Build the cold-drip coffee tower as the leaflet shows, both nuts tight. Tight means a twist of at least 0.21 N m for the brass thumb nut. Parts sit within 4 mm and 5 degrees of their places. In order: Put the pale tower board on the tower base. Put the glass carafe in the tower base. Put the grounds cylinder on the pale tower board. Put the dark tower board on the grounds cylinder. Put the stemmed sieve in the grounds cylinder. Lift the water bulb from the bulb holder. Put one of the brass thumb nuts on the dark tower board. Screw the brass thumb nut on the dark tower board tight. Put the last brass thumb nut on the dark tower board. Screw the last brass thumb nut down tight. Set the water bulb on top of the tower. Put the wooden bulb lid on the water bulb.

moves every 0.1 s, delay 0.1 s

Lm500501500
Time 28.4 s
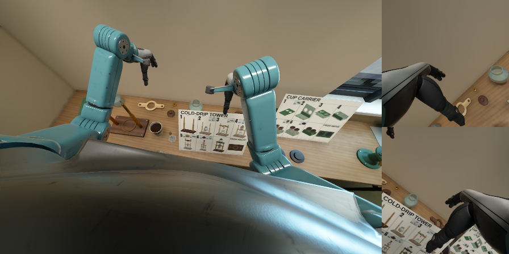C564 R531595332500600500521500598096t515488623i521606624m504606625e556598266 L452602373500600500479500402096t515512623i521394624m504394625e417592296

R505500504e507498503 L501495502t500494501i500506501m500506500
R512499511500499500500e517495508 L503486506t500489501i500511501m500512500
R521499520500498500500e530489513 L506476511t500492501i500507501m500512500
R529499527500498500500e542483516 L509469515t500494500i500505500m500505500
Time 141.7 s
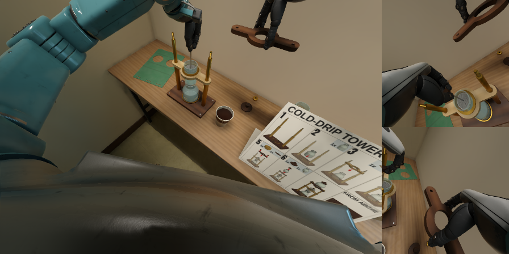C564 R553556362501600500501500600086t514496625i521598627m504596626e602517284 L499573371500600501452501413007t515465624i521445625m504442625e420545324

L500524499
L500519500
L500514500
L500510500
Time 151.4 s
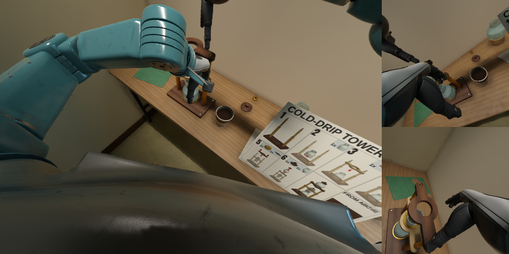C564 R515558366499600502493498600096t516488623i522606624m504606626e577516297 L502578327500600500452500412079t515500625i521407625m504407625e422550323

R548514495499486500500
R540516500499488500500
R530515503499491499500
R521511504499493499500
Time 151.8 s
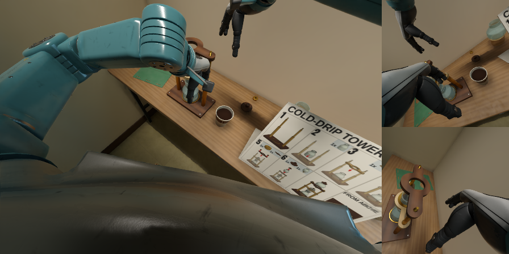C564 R532564365499600501476499597096t516488623i521606624m504606626e592522291 L502578327500600500452500412079t515500625i521407625m504407625e422549323

R516506503500495500500
R510502501
R504500500500499500500
hold
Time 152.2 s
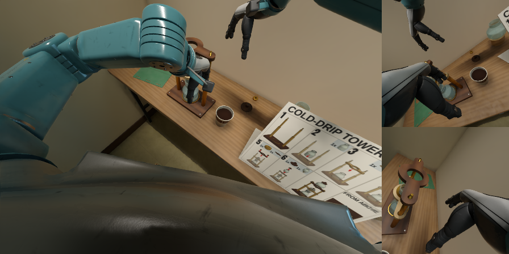C564 R537565365499600501471499596096t516488623i521606624m504606626e595524290 L502578327500600500452500412079t515500625i521407625m504407625e422549323

hold
hold
B499497499
B496490494
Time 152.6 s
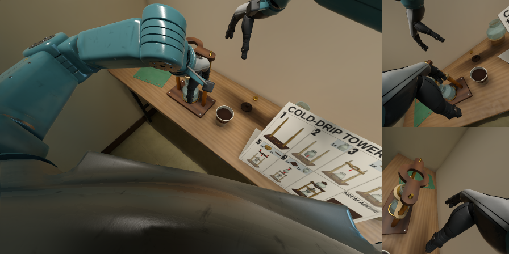C564 R537565365500600500471500596096t516488623i521606624m504606626e595524290 L503578327500600500452500412079t515500625i521407625m504407625e422549323

B492479488
B487467482
B483457478
B481450474
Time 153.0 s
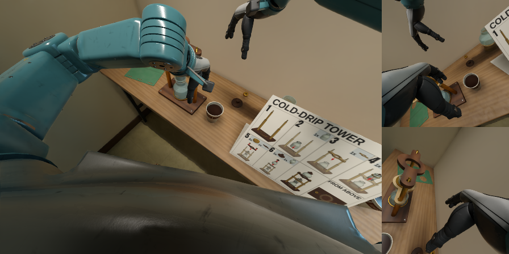C564 R537565365500600500471500596096t516488623i521606624m504606626e595524290 L502578327500600499452500412079t515500625i521407625m504407625e422549323

B479445470
B477442468
B476441468
B476443469
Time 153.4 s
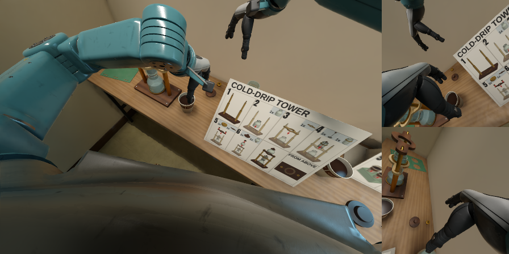C564 R536565365499600500471499596096t516488623i521606624m504606626e595524290 L502578327500600500452499412079t515500625i521407625m504407625e422549323

B478446471
B481452474
B484459478
B488469483
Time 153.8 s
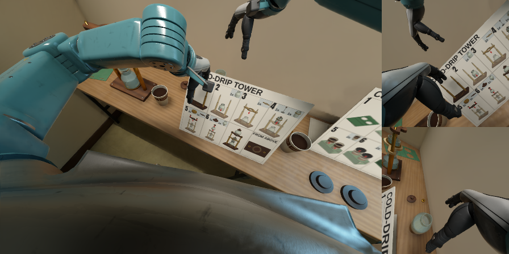C564 R536565365499600501471499596096t516488623i521606624m504606626e594524290 L502578327500600500452499412079t515500625i521407625m504407625e421549323

B492479488
B496490494
R498501501
hold
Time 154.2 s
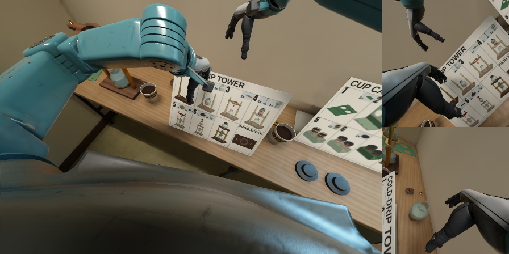C564 R536565365499600501471499596096t516488623i521606624m504606626e595524290 L502578327500600500452500412079t515500625i521407625m504407625e422549323

hold
hold
hold
hold
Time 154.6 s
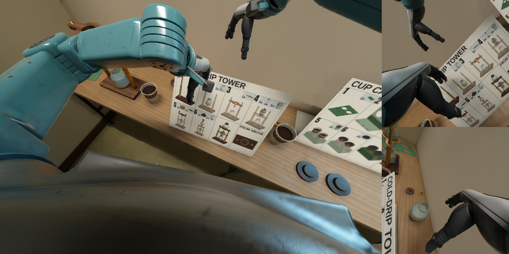C564 R536566365499600500471499596096t516488623i521606624m504606626e595524290 L502578327500600500452500412079t515500625i521407625m504407625e422549323

hold
R508506498t500505501i500496501m500496499 L502493507500497500500
R516513497t500511501i500491501m500491499 L505485516500494500500
R525520495t500513501i500488501m500489500 L509478526500490500500
R531525494t500512501i500488500m500487500 L512476534500488500500
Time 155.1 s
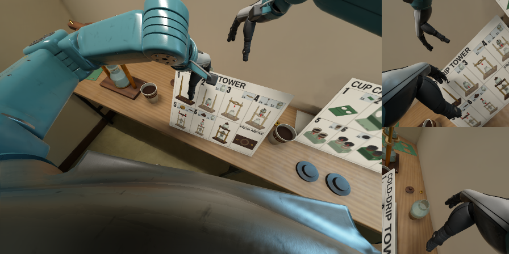C564 R541569365499600500471499596090t516494624i521598626m504600625e599527287 L504574331500600499457499410079t515500625i521407625m504407625e426546325

R536528493i500489500m500487500 L514477541500487500500
R537530492t499505499i500489500m500488500 L515481545501486500500
R537530493t499508499i500489500m500488500e521512481 L515489549501486500500
R536529493t500509500i500496500m500495501 L516498550501486500500
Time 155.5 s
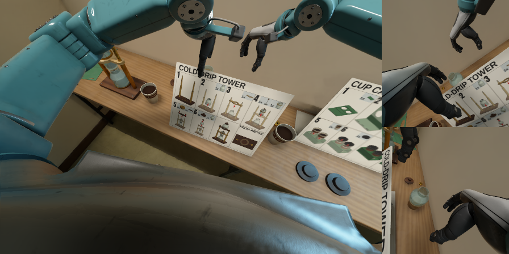C564 R555581361499600501471499596064t515505625i521584626m504584625e609533280 L510565349500600499476499403079t515500625i521407625m504407625e436540326

R531524494t500509500i500495500m500495500 L515510549501487500500e526495500
R524519495t500502500i500496500 L514521546501487500500e525501498
R517514497i500498500 L512531541501487500500e525507497
R513511497t500499500i500499500 L510539536501487500500e525513495
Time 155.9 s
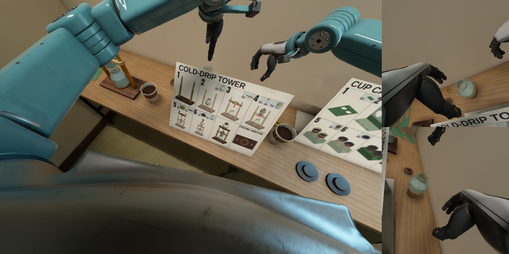C564 R567590359499600500471499596049t515513625i521577626m504578625e614537274 L516570368500600498495498400079t515500625i521407625m504407625e447540326

R509506498t500507499i500495499m500498499 L508543532502488500500e524515494
R504503499t500502500i500500499m501500500 L506545527502489499500e523516493
R501502500t500504500i500499500m500499500 L503540520502491500500
Rt500500501i500503500m500501500 L500532515501493500500
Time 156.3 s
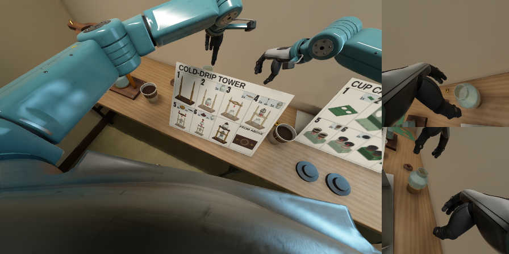C564 R570593358500600500471499596045t515516624i521575625m504577625e615537273 L519587381500600499512499401079t515500625i521407625m504407625e457546323

Rt500501500 L500524511501495500500
Ri500501500m500501500 L499518508501496500500
Rt500500499 L499510505
Rt500499500 L499505503501499499500
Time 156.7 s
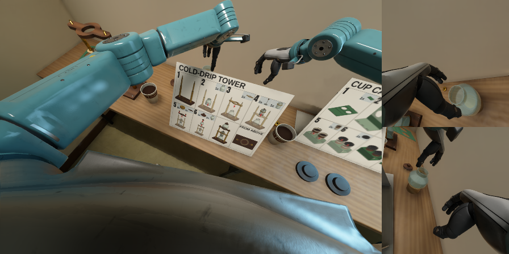C564 R571593358500600500471500596046t515517625i521577625m504577625e615537273 L519596385499600499519500402079t515500625i521407625m504407625e462548321

L500502501
hold
hold
L500505502
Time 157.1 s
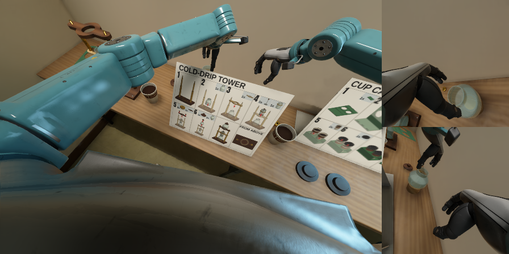C564 R571593358500600500471500596047t515516625i521577625m504578625e615537273 L519597386500600500519500402079t515500625i521407625m504407625e461549321

L501510503499499501500e507498497
L501515502e507498498
L501517502e505502497
L500516501
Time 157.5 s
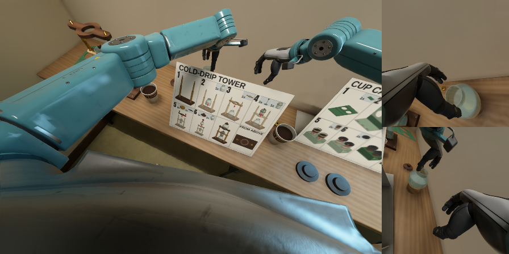C564 R570593358500600500471500596047t515516625i521577625m504578625e615537273 L519602387499600499520499402079t515500625i521407625m504407625e464549320

L500513500
L500510500
L500508500
L500505500
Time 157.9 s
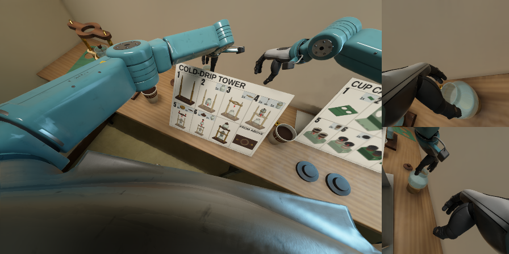C564 R570593358500600500471500596047t515516625i521577625m504578625e615537273 L519607387499600499520499402079t515500625i521407625m504407625e465551319

L500504500
hold
hold
hold
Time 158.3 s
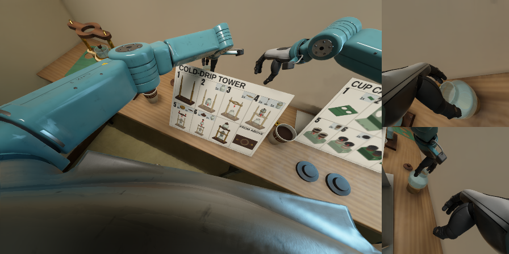C564 R570593358500600500471500596047t515516625i521577625m504578625e615537273 L519608387499600499520499402079t515500625i521407625m504407625e465551319

Lt500496500i500505500m500505500
hold
Li500505500m500505500
Lt500496500i500505500m500505500
Lt500496500i500505500m500505500
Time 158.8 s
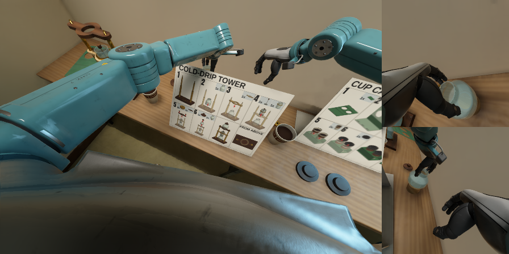C564 R570593358500600500471500596047t515516625i521577625m504578625e615537273 L519608387499600499520499402070t515497625i521412625m504412625e465551319

Lt500496500i500505500m500505500
Lt500496500i500505500m500505500
Lt500496500i500505500m500505500
Lt500496500i500505500m500505500
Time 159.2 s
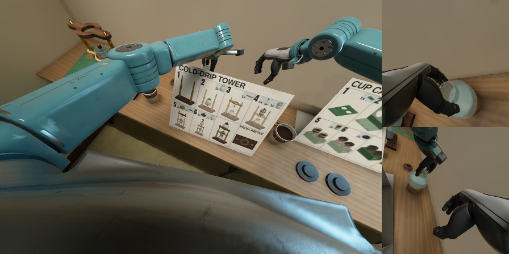C564 R570593358500600500471500596047t515516625i521577625m504578625e615537273 L519608387499600499520499402058t515492625i521419625m504418625e465551319

Lt500496500i500505500m500505500
Lt500496500i500505500m500505500
Lt500499500i500501500m500501500
Lt501492499i500504499m500502499
Lt501485499i500508499m500504499
Lt501481497i500511498m500506498
Lt501482498
